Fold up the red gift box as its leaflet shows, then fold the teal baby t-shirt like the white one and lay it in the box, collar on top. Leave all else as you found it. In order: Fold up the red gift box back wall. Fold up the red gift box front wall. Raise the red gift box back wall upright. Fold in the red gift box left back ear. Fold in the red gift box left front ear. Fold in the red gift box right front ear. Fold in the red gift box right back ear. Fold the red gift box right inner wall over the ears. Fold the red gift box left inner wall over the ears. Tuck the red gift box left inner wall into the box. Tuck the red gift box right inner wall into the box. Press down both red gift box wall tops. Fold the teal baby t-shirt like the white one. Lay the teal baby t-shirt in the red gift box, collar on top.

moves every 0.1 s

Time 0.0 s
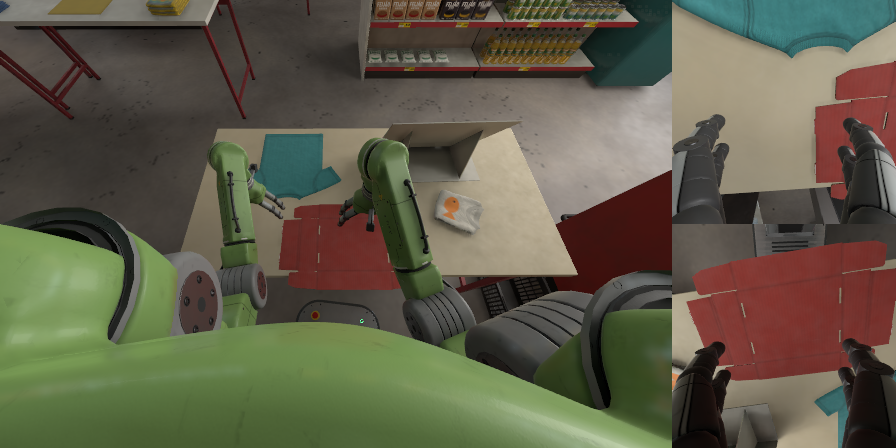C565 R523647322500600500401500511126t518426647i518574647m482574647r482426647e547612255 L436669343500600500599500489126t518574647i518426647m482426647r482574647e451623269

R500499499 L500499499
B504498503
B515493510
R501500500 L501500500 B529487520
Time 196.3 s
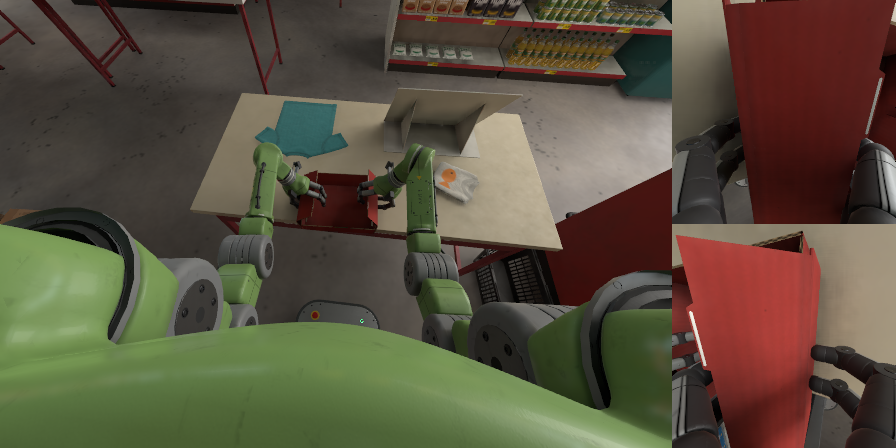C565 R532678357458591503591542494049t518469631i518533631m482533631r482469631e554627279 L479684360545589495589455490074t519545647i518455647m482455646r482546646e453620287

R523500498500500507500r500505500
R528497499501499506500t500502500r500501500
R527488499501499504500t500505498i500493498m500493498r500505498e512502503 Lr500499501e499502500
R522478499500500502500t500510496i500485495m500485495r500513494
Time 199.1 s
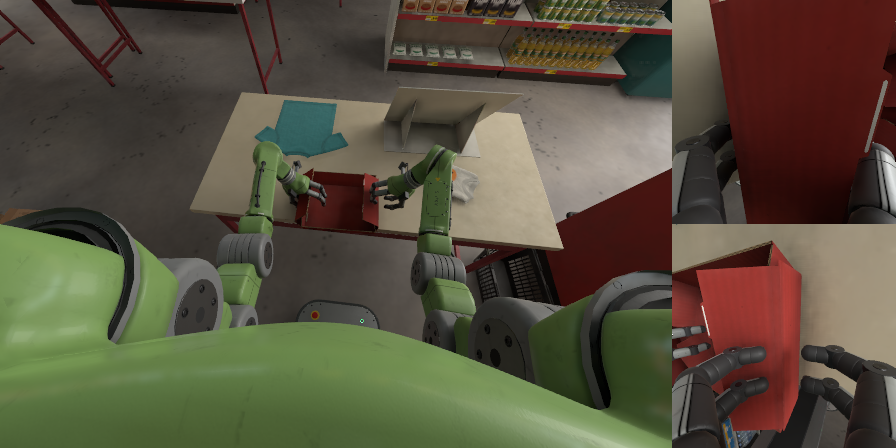C565 R539676356451587504587549494033t518476630i518525631m482525631r482476630e557628278 L479683360545589495589455490074t519545647i518455646m482455646r482545647e453618287

R486503501500500498500
R488503501500500496500r500499501
R489503501500500496500 Li500499501
R493503500499500497500t500498501r500497502
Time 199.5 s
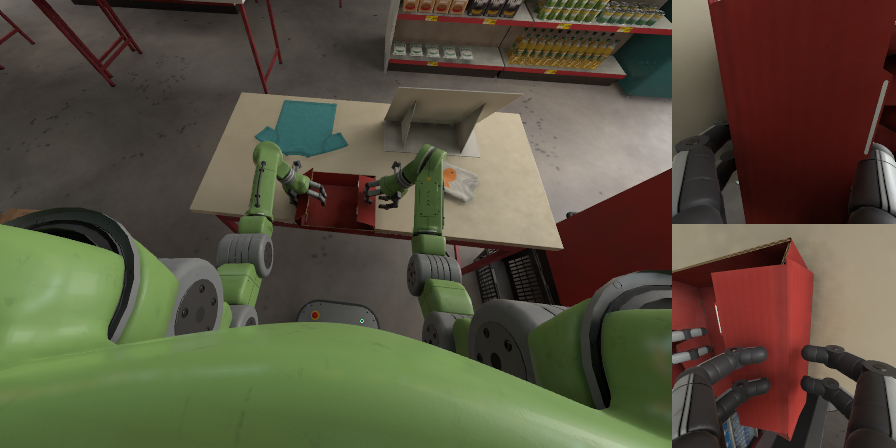C565 R534677357454589504589546494032t518477629i518525631m482525631r482478629e555628278 L479683360545589495589455490075t519545647i518455646m482455646r482545647e453618287

Rt500497502r500496503 Lm500494501
R498504499r500495503
R498504499500500499500r500494504
Rt500496503
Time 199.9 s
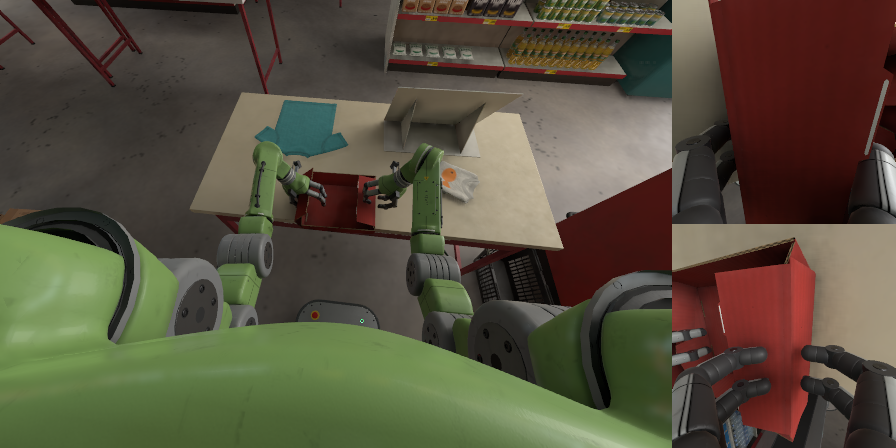C565 R534677357455589504589545493032t518477629i518525631m482525631r482478629e555628279 L479683360545589495589455490075t519545647i518455647m482455647r482545647e453619287

Rr500493504
Rt500493503i500503500m500503500r500490504
R497502499500500502500t500488504i500506500m500506500r500485504
R497500500500500504500t500487504r500484504
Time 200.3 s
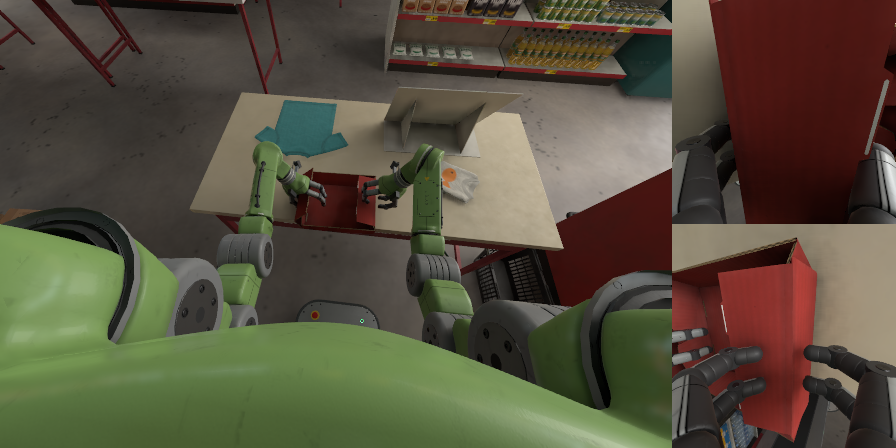C565 R534676357453588504588547494043t518469631i518529631m482529631r482470631e555628278 L479683360545589495589455490074t519545647i518455647m482455647r482545647e453619287

R496500500500500504500t500490503r500487503
R496499500500500504500 Lm500494501
Rt500502500i500498499m500498499r500504499
R499499500t500508498i500494498m500494498r500513497
